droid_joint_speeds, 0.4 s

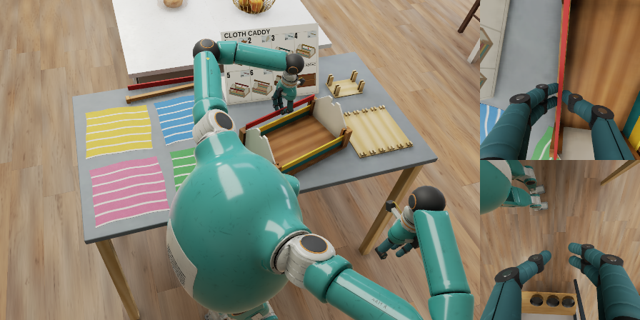R joints 81 100 -44 135 122 -98 67, 261 -295 1118, -1 0 -100, 99 -11 -1, 26, tips 0 -22 146, 12 21 146, -12 21 147. L joints 67 89 -60 110 92 -89 132, 396 398 980, -1 9 -100, 8 -99 -9, 0, tips 0 9 145, 12 -8 147, -12 -8 146. Torso joints 489. Base. Camera -376 -515 2090, 35 53 -77, 87 -50 5

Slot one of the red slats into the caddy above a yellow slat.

[0.00, 0.00, 0.00, 0.00, 0.00, 0.00, 0.00, 0.79, 0.000, 0.000, 0.000, 0.000, 0.000, 0.000, 0.000, 0.000, 0.000, -0.01, 0.00, 0.00, 0.00, -0.01, 0.01, 0.00, 1.00, 0.000, 0.000, 0.000, 0.000, 0.000, 0.000, 0.000, 0.000, 0.000, 0.000, 0.000, 0.000, 0.000]
